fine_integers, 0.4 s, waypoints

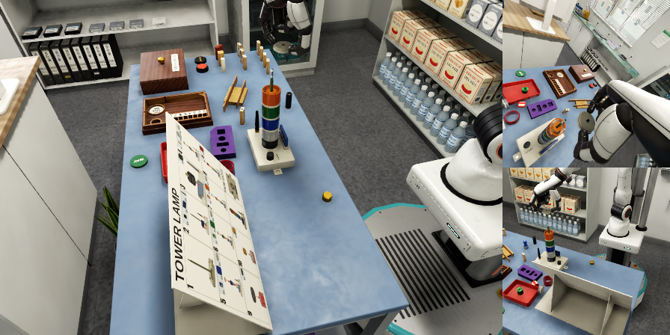R 538 -300 317, 0 -1 -100, 44 -90 1, 27, tips 24 33 155, 24 100 157, 9 63 92, -14 60 82, -30 59 74. Base. Camera 806 457 710, -16 -68 -71, -97 25 -2
53776,-29958,31747,30472,7073,-10,2654,2353,3349,15519,2366,9971,15672,889,6295,9231,-1384,6012,8221,-3030,5865,7430,0,0,0

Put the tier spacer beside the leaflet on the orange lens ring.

53819,-29794,28874,30351,7109,83,1184,2394,3702,15445,2418,9625,15568,887,6320,9240,-1398,6026,8212,-2974,5856,7460,5,-9,-2
